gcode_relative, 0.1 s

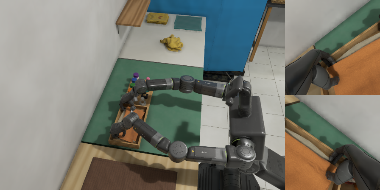R 777 -111 40, -7 6 -100, 100 3 -7, 30, tips 15 24 124, 23 70 125, 6 69 125, -10 40 66, -21 39 59. L 772 103 39, -7 -7 -99, -100 2 7, 31, tips 15 -24 124, 24 -70 125, 6 -69 125, -10 -40 66, -22 -39 60. Base. Camera 428 991 1327, 15 -69 -71, -98 -21 -1

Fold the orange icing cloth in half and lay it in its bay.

T1 G91 G1 X0.1 Y-0.2 Z1.3 A0.0 B0.0 C0.0 S30.1
T2 G91 G1 X-0.1 Y0.3 Z1.8
